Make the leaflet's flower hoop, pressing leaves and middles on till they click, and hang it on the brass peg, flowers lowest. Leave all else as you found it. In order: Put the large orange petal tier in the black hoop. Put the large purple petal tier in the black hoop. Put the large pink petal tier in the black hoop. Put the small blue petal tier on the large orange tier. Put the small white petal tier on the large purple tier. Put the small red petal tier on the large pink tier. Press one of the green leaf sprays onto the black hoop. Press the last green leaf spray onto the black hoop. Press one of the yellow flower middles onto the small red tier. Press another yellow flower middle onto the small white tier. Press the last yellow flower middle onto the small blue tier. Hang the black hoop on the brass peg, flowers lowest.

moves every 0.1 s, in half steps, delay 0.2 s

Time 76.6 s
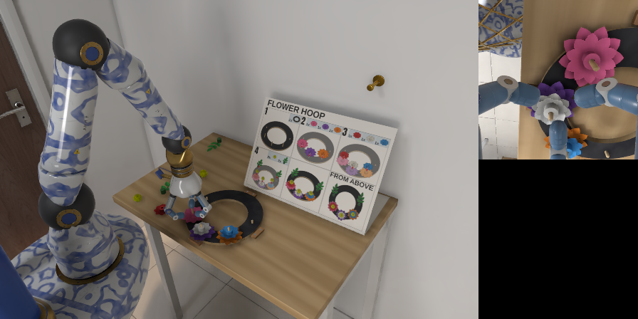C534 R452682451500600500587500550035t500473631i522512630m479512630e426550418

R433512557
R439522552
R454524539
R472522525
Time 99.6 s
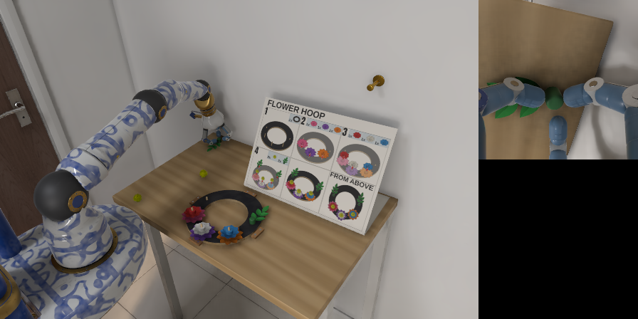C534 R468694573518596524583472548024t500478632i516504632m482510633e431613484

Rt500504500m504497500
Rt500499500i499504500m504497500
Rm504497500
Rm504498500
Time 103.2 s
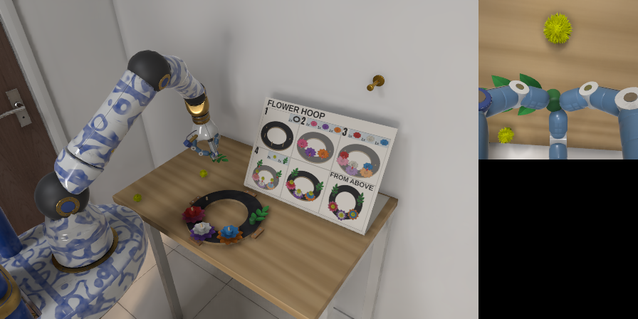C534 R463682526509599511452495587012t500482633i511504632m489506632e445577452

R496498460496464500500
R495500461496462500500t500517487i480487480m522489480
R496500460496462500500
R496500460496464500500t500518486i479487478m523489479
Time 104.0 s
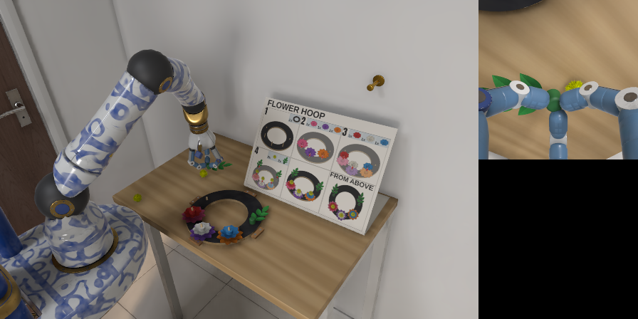C534 R461682507504600508411500545012t500482633i511504632m489506632e450572437

R496500460496464500500
R496500460496464500500
R493500461496462500500i478486478
R495500461496462500500
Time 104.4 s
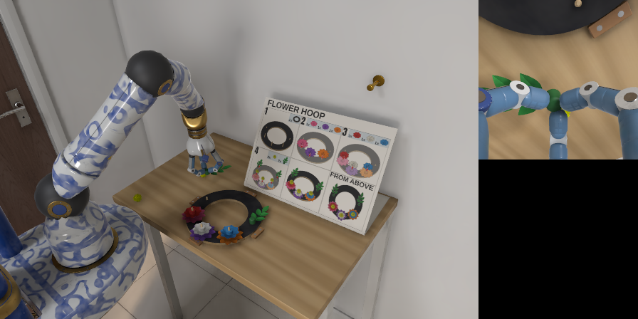C534 R460682500503600506403501523012t500482633i511504632m489506632e451571433

R495502461496464500500
R494506463496464500500e512504472
R496512464496462500500e516508474
R497516467496464503500e514508478
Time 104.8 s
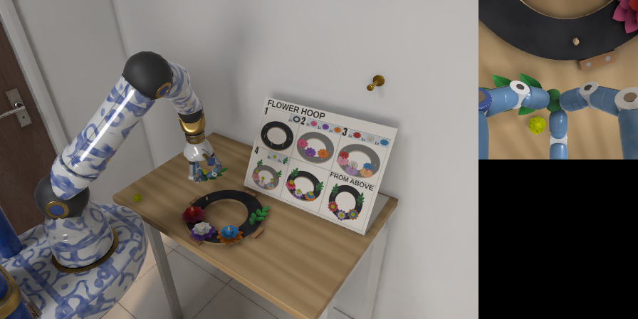C534 R459683491502600503400502494012t500482633i511504632m489506632e451569427

R497516471496466503500
R498514478497474501500
R498512486499482502500
R497506492499490502500t500515488i482487482m520491484
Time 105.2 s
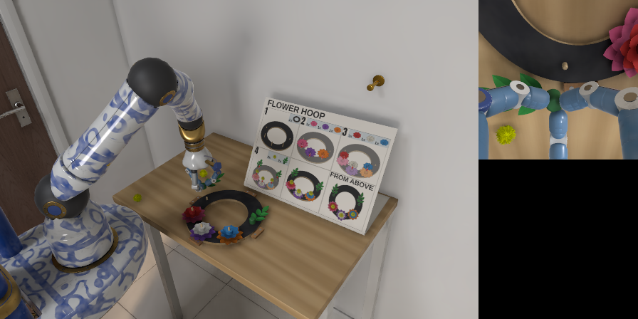C534 R458686484501600500405501468012t500482633i511504632m489506632e454571422

Rt500513490i485488485m518493487
R501500498
Rm517493487
hold
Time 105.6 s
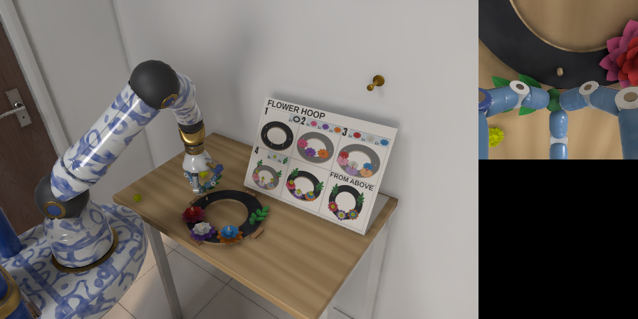C534 R458687483500600500407500462012t500482633i512503632m490506633e455572421

hold
hold
R497500501
hold
hold
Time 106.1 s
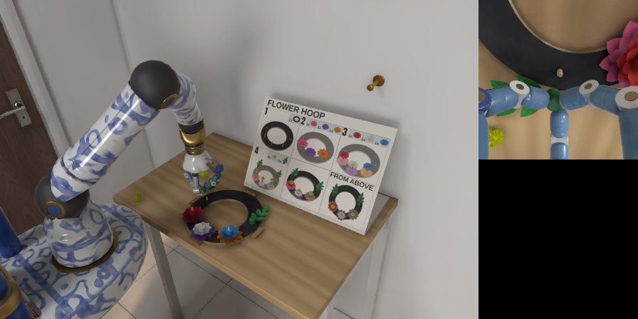C534 R458687483500600500407500463012t500482633i512503632m491507633e455572421

hold
R509502487
R517506475501500498500
R514512478
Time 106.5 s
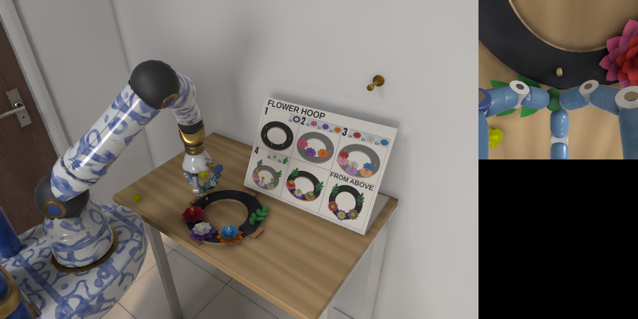C534 R458687483500600500407500463012t500482633i512503632m491507633e455572421

R506516489
R502516496
R501516498
R500516500
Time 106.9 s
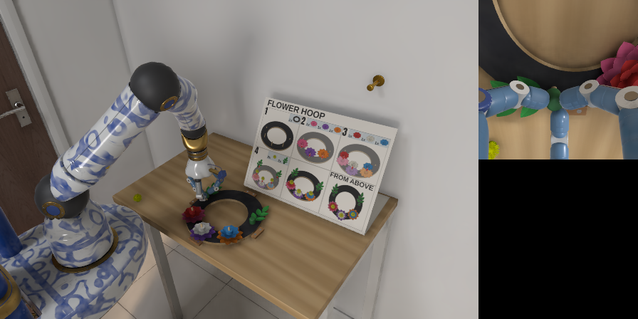C534 R460690479500600500407500463013t500482633i512503632m491507633e456572419

R500516500
R500520500t500516488i481489484m517491486
R501522498t500518486i479488482m519490483
R500520500t500519487i476491481m521486478
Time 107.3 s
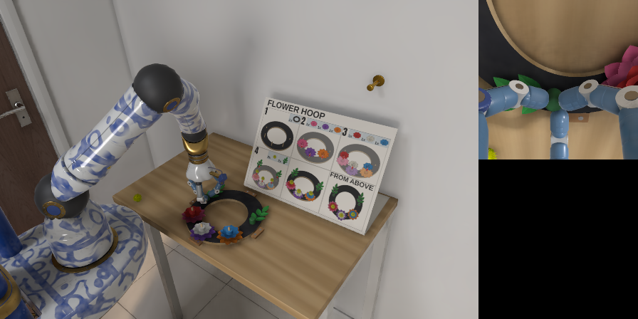C534 R460693479501600500407501463013t500481633i512502630m491507632e457574420

R500518500m521486479
R500510500i476491482
R501502498
R501500498
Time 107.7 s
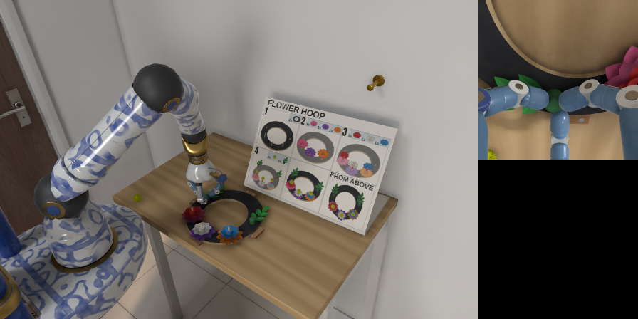C534 R460693479501600501407501463013t500481632i512503629m491507632e457574420

hold
hold
R498496499
R500492500
R500492500
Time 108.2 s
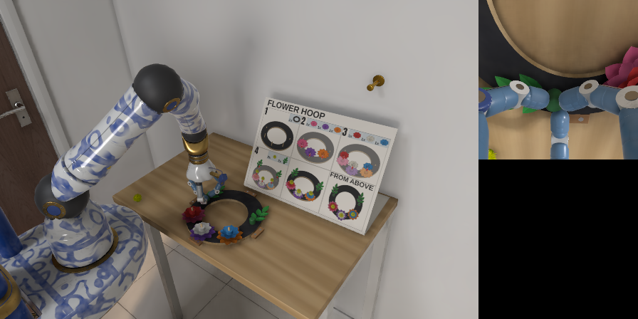C534 R460693479501600500407501462012t500482633i512503630m491507632e457574420

hold
Ri476490480m521486477
hold
Rt500514490i481492486m517489484
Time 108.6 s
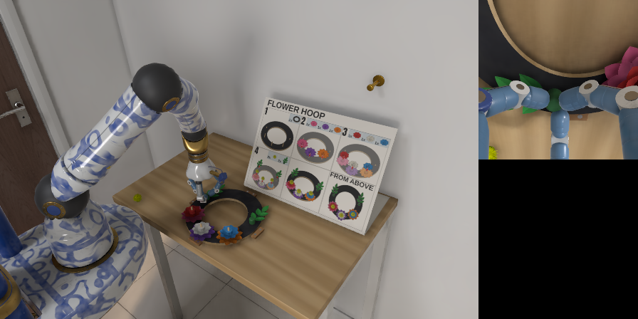C534 R460692479500600500407500462012t500482633i512503631m491507632e456573419

R500504500t500505497i493497496m507496495
R500506500t500499500i500500501m499500500
R500502500i501501500m499501500
R500492500t500497500i502501500m498501500
R499476502t500497500i503502500m497502500
R498458508500502500500t500495500i506504501m493504500
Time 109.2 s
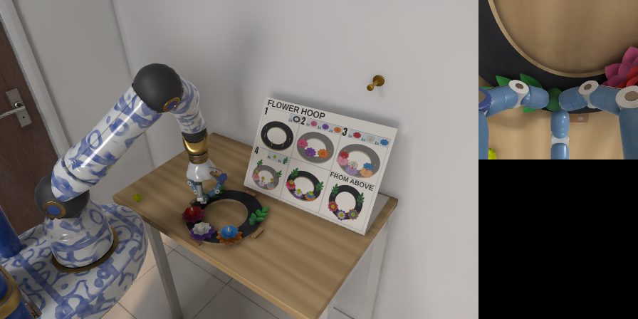C534 R460692479501600500407501463013t500481633i512503631m490508633e457574420

R495454531500512500500t500491500i510508501m488506500
R492462559499524502500t500488502i513511502m485507501
R488478579499532502500t500492500e500512552
R487494586500534500500i507506501m492503500e503522563
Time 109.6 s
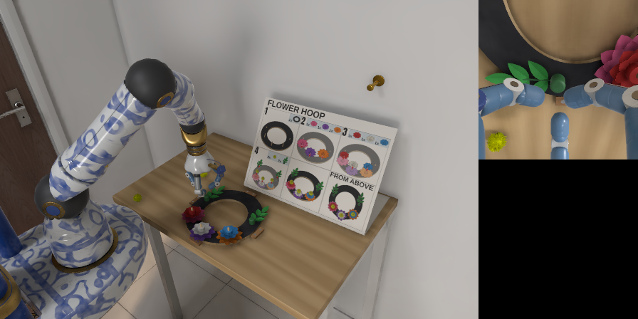C534 R460684483501600500405501469030t500474633i519508632m482512633e453570422

R486500587500534500500
R486502587500534500500
R487506581501534498500
R489510573501532498500
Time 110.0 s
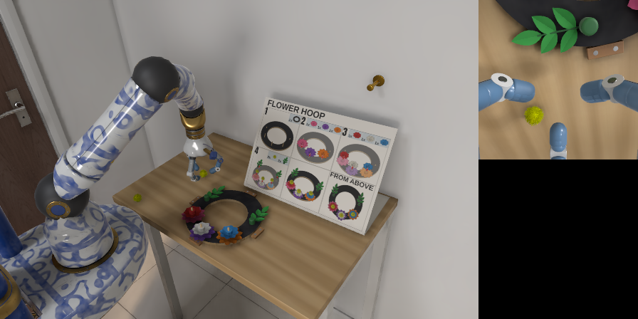C534 R457682502500600500400500493048t500467633i528516633m472516633e454576436

R491514556501524498500
R494516537501518498500
R498510517
R500504504
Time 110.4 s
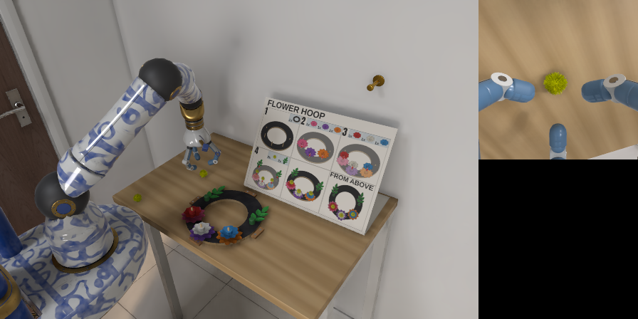C534 R455684515500600499401500513049t500467633i528516633m472516633e452580446

R500500500502500501500
hold
R501502498t500503500i498499500m503499500
R503508495t500505500i496498500m505498500
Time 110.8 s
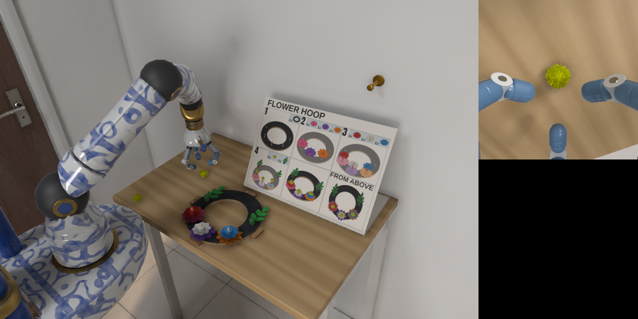C534 R454686517500600500402500517049t500467633i528516633m472516633e452581448

R503516490t500505499i496498499
R504522488t500502499i496498499m505497499
R504526488t500504500i495497500m504497500
R504526493t500504499i497498499m502498499
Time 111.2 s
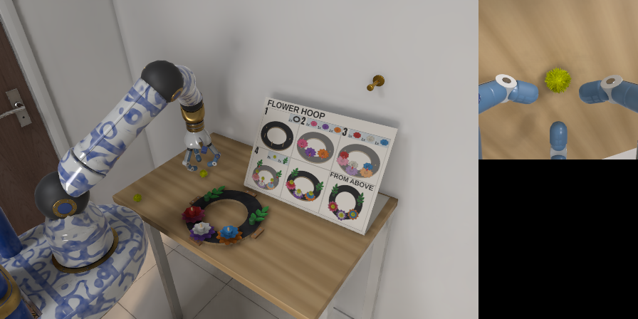C534 R455688516500600500401500517041t500472633i525514633m476514633e453582448

R502522496t500508497i492495496m507496496
R501518498t500500499i499499499m501499499
R501514498t500503498i493496497m507496497
R500506500t500498502i502502502m498502502
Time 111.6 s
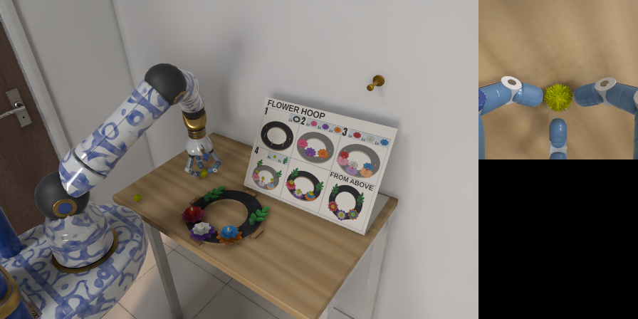C534 R456693515500600500401500517032t500476632i521512632m479512632e454584448

hold
hold
Ri502501501m498501501
Rt500503501i498499501m502499501
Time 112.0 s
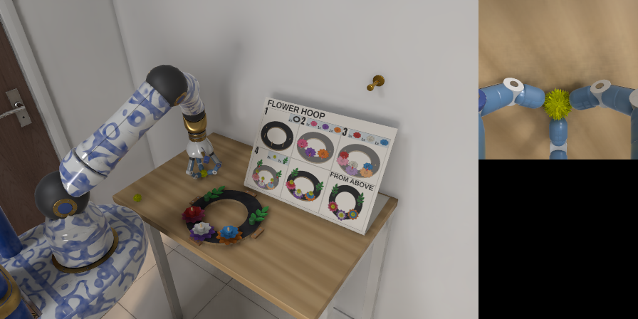C534 R456695515500600500401500517028t500477632i519511631m482511631e454585449

Rt500506500i496498500m504497500
Ri496497500m504497500
Rt500505500i496497500m504497500
Rt500499500i498499500m502499500
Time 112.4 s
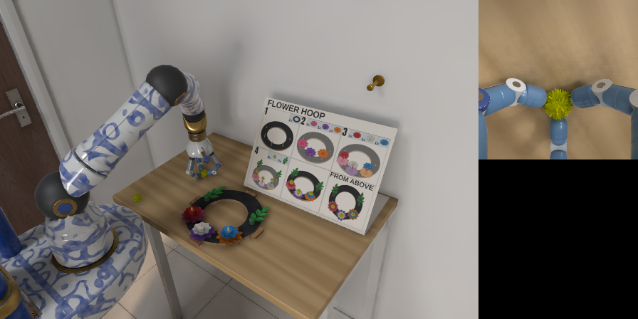C534 R456695515500600500401500517024t500481633i517510632m483510632e454585449

Rt500505496i491495494m509495494
Rt500510492i485491488m515491488
Rt500508495i489494492m511494492
hold
Rt500508495i488494492m511493492
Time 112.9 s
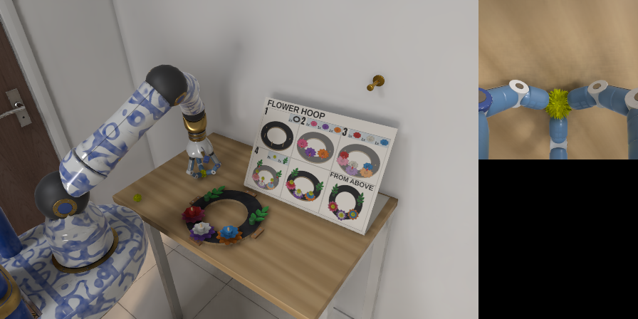C534 R456695515500600500401500517021t500482632i516509632m485509632e454584449

Ri487493491m511492492
Rt500509494m512492491
Ri486493490
R500496500t500510493i485492489m513491490
R499478497m514491489
R499456493502502501500t500511493i484492488m514490489
